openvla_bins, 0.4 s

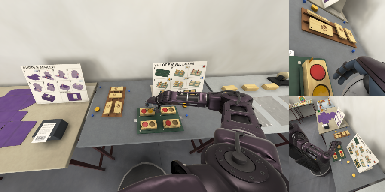R 47 84 684, 1 65 76, -75 -50 44, 45, tips 12 11 104, 20 70 105, 5 68 105, -8 34 54, -18 32 49. Base. Camera 645, 0 -66 -76

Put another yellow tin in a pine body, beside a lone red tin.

193 108 121 129 156 160 163 128 128 128 128 128 128 128 128 128 128 128 129 128 128 128 128 128 128
